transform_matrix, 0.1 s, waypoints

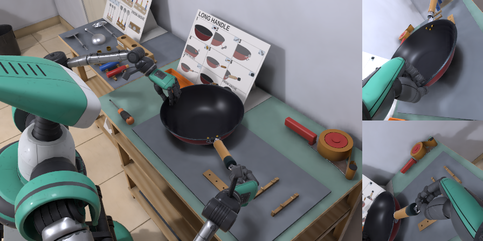R 568 -220 168, 13 94 -31, 88 -26 -39, 0, tips 20 50 121, 26 57 126, 6 47 123, -10 42 56, -22 42 52. L 527 243 83, 12 -14 -98, -60 78 -18, 0, tips 14 -39 124, 17 -52 125, 4 -53 124, -12 -55 121, -27 -55 109. Base. Camera 262 -769 952, 21 70 -68, 93 -36 -8
right matrix: 0.450 0.883 0.133 0.568 0.226 -0.257 0.940 -0.220 0.864 -0.393 -0.315 0.168; gripper: 0.000; thumb: 0.020 0.050 0.121; index: 0.026 0.057 0.126; middle: 0.006 0.047 0.123; ring: -0.010 0.042 0.056; little: -0.022 0.042 0.052
left matrix: -0.789 -0.603 0.117 0.527 -0.614 0.777 -0.140 0.243 -0.006 -0.182 -0.983 0.083; gripper: 0.000; thumb: 0.014 -0.039 0.124; index: 0.017 -0.052 0.125; middle: 0.004 -0.053 0.124; ring: -0.012 -0.055 0.121; little: -0.027 -0.055 0.109
base: 0.000 0.000 0.000

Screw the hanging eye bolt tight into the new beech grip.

right matrix: 0.448 0.885 0.128 0.568 0.228 -0.252 0.941 -0.219 0.864 -0.393 -0.314 0.167; thumb: 0.016 0.038 0.123; index: 0.024 0.060 0.125; middle: 0.007 0.059 0.124; ring: -0.010 0.040 0.060; little: -0.021 0.041 0.054
left matrix: -0.787 -0.606 0.115 0.528 -0.617 0.775 -0.138 0.243 -0.005 -0.180 -0.984 0.083; thumb: 0.017 -0.066 0.112; index: 0.019 -0.037 0.119; middle: 0.004 -0.049 0.122; ring: -0.012 -0.052 0.120; little: -0.028 -0.053 0.108
base: 0.000 0.000 0.001
